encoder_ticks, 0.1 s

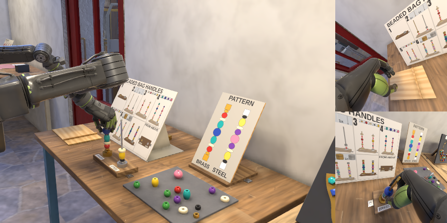R joints 100 10 -109 102 59 -88 145, 503 7 131, 20 23 -95, 74 -67 -1, 15, tips 15 26 124, 15 67 125, 7 45 64, -10 43 57, -21 42 52. L joints 102 67 -96 108 66 -70 55, 522 332 207, 1 0 -100, -99 -17 -1, 25, tips 15 -27 125, 23 -67 125, 6 -66 126, -10 -40 66, -21 -39 60. Torso joints 380. Base. Camera -145 -1018 547, 66 70 -27, 73 -69 2
3183,2165,811,3211,2717,1048,3694,15,15,26,124,15,67,125,7,45,64,-10,43,57,-21,42,52,3204,2813,959,3281,2795,1250,2679,25,15,-27,125,23,-67,125,6,-66,126,-10,-40,66,-21,-39,60,380,0,0,2048

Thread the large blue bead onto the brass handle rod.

3193,2175,808,3229,2722,1047,3700,18,15,23,124,15,70,125,7,45,64,-10,43,57,-21,41,52,3205,2813,960,3281,2796,1248,2679,25,15,-27,125,23,-67,125,6,-67,125,-10,-40,66,-21,-39,59,379,0,0,2048
